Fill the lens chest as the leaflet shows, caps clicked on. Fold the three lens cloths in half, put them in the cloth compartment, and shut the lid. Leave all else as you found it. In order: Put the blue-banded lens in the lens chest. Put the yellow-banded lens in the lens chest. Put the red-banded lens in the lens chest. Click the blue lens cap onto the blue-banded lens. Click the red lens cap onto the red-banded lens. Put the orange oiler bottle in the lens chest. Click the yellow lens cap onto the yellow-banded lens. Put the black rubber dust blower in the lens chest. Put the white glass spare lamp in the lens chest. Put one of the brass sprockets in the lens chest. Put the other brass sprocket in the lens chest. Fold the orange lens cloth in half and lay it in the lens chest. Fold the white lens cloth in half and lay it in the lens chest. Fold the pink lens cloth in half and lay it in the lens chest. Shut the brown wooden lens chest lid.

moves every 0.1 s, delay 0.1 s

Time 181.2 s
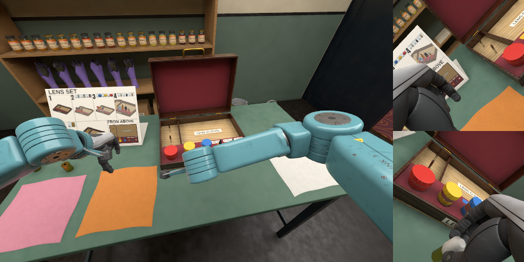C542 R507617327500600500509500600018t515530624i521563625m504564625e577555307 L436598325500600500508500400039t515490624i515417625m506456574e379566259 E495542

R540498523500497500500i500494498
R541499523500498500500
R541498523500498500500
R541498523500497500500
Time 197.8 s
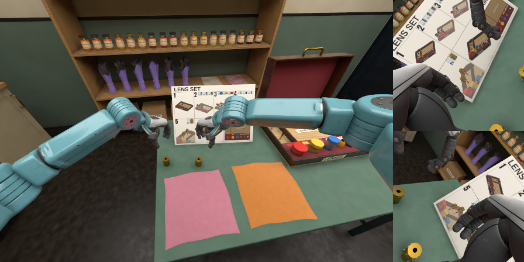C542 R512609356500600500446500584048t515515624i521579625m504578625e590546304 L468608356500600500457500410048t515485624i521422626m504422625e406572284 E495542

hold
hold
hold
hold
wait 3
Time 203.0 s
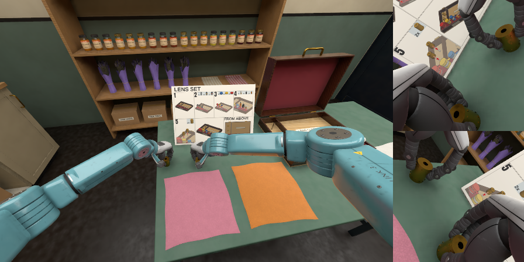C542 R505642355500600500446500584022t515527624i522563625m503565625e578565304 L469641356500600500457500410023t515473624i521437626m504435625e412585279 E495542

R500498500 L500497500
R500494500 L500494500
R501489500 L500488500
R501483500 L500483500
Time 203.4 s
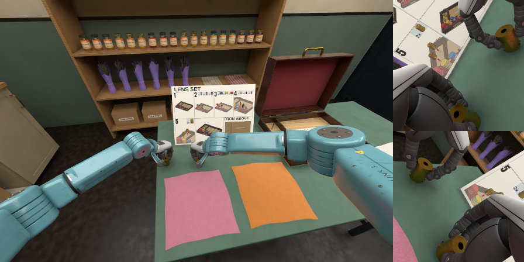C542 R505639355500600500446500584022t515527624i522563625m504565625e579563304 L469639356500600500457500410023t515473624i521437626m504435625e412584279 E495542

R500477500 L500476500e493489504
R500472500t501512497i499493498m500495498 L499471499t500488497i500509497m501505498e491487504
R499471500500501500500t501514496i499492498 L494469496500499500500t501486497i500510497e488488501
R499471501499503500500t502515496i499491498m500494498 L489470493500496500500t501485496i500511496m500506498e485490498
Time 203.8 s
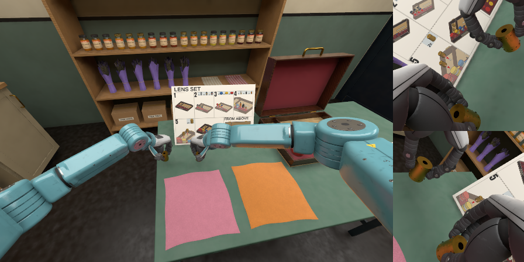C542 R505630355500600500446500584022t515527624i522563625m504565625e581559305 L468630356500600500457500410023t515473624i521437626m504435625e409581280 E495542

R498474502499508500500 L483475489500492500500
R497477503500512500500i499491497 L478479486500489500500
R496480503500515500500 L474482483500488500500i499510497
R496482504500515500500 L473483482500488500500
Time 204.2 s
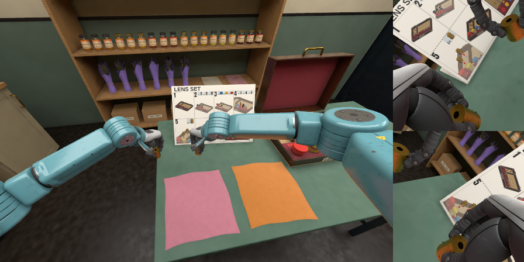C542 R504619356500600500461500592021t515528624i522563625m504565625e580553306 L459618350500600501470501405022t515473624i522438625m504435625e399577276 E495542

R496484504500514500500 L474485483499489500500
R497486503500513500500 L476487485499490500500
R498488503500511500500 L480489488500491500500
R498490502500508500500 L484491490500493500500
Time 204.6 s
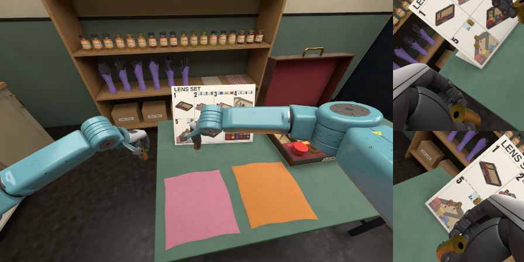C542 R503613358500600500479500598021t515528624i522563625m504565625e576551308 L449613344500600500485501401022t515473624i521437625m504435625e392575270 E495542

R499493501500506500500 L489494493500495500500
R499496501 L494496495
R499498501500501500500
hold
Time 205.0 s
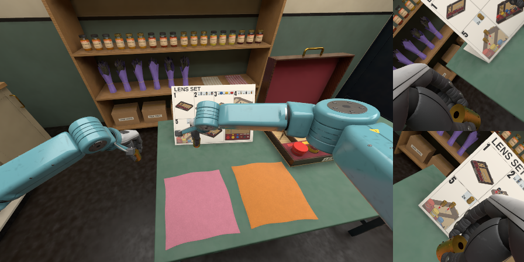C542 R502611359500600500484500599021t515528624i522563625m504565625e575550308 L446611342500600501490501401022t515473624i521437625m504435625e390574268 E495542

hold
hold
B500497500
B499486500
Rt500515496 B498472500
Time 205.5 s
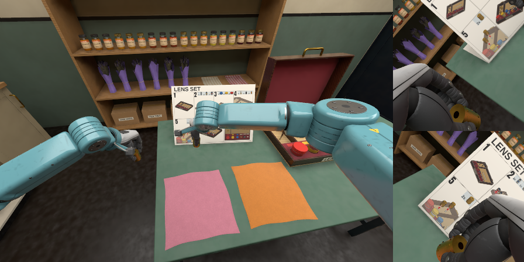C542 R503611359500600500484500599021t515528624i522563625m504565625e575550308 L446611342500600500489501401022t515473624i521437625m504435625e390574268 E495542

B497458500
R504500500 L503499500 B497449500
B497443500
B497441500
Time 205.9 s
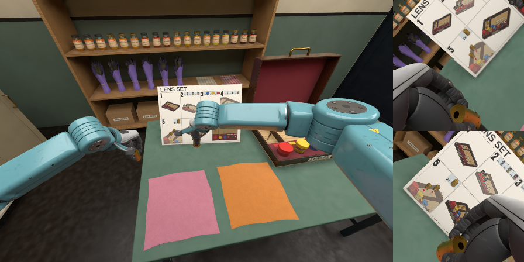C542 R502611359500600500484500599021t515528624i522563625m504565625e571550308 L446611342500600501489501401022t515473624i521437625m504435625e386574268 E495542

B497444501
B497451501
B497461500
B498474500
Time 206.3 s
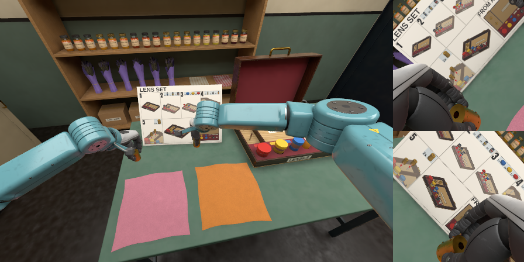C542 R502611358499600500484500599021t515528624i522563625m504565625e574550308 L445611342500600500489500401022t515473624i521437625m504435625e389574268 E495542

B499489500
B501495500
B505490502
B508479504
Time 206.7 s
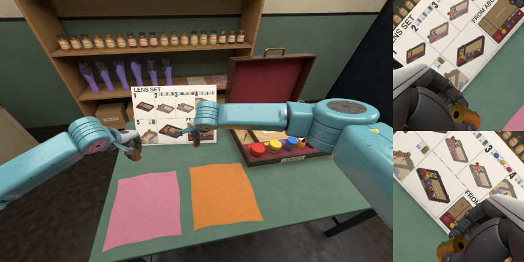C542 R503611359500600500484500599021t515528624i522563625m504565625e575550308 L446611342500600501489501401022t515473624i521437625m504435625e390574268 E495542

B512468505
B515458505
B517451507
B519446508
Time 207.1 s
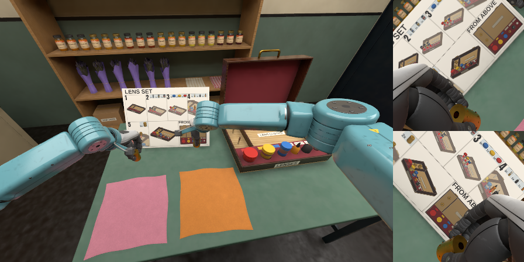C542 R502611359500600500484500599021t515528624i522563625m504565625e572550307 L446611342500600501489501401022t515473624i521437625m504435625e387574267 E495542

L501499500 B521442509
B522439509
B522438509
B522439509
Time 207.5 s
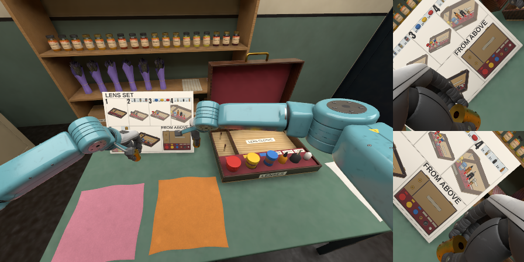C542 R502611358500600500484500599021t515528624i522563625m504565625e571550306 L446611342500600500489501401022t515473624i521437625m504435625e386574267 E495542

B522441509
B520445508
Rt502515496i499492498m501493497 B518450508
B516457507
